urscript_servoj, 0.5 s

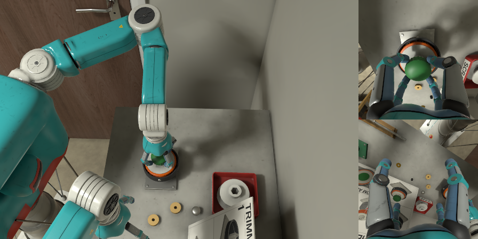R joints 105 33 -68 91 106 -97 -8, 418 -27 1030, 0 0 -100, 0 100 0, 126, tips 0 -73 123, 72 0 123, 0 72 123, -72 0 123. L joints 81 69 -76 121 -87 82 129, 395 244 878, -1 0 -100, 52 86 0, 52, tips 0 32 123, 33 0 124, 0 -34 123, -33 0 123. Torso joints 370. Camera 657 -174 1830, -22 49 -84, 93 36 -4
servoj([1.8375, 0.5793, -1.1910, 1.5960, 1.8532, -1.6970, -0.1350]) # right
rq_move(0) # right
set_thumb([0.000, -0.073, 0.123]) # right
set_index([0.072, 0.000, 0.123]) # right
set_middle([0.000, 0.072, 0.123]) # right
set_ring([-0.072, 0.000, 0.123]) # right
servoj([1.4158, 1.1958, -1.3224, 2.1170, -1.5271, 1.4319, 2.2432]) # left
rq_move(149) # left
set_thumb([0.000, 0.032, 0.123]) # left
set_index([0.033, 0.000, 0.124]) # left
set_middle([0.000, -0.034, 0.123]) # left
set_ring([-0.033, 0.000, 0.123]) # left
set_torso([0.370])

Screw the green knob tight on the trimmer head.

servoj([1.8399, 0.5804, -1.1908, 1.5959, 1.8552, -1.6980, -0.1344]) # right
servoj([1.4144, 1.1955, -1.3182, 2.1217, -1.5296, 1.4372, 2.3420]) # left
rq_move(191) # left
set_thumb([0.000, 0.008, 0.113]) # left
set_index([-0.001, 0.000, 0.108]) # left
set_middle([0.000, -0.001, 0.108]) # left
set_ring([0.000, 0.000, 0.108]) # left
